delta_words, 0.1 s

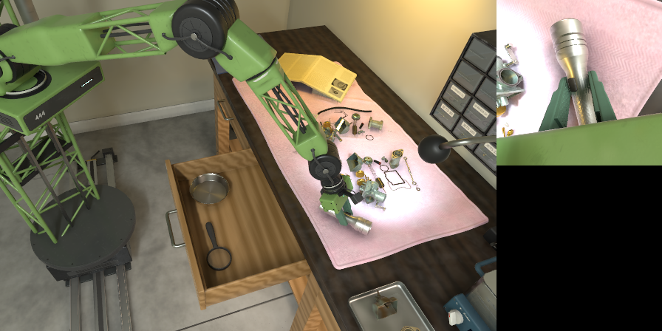R 343 898 627, 44 87 -21, -55 9 -83, 29. Base. Camera 1077, 3 73 69, 100 -4 0

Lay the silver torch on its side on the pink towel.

R down 1 near 1 tipaway 0 close 29 B500500500
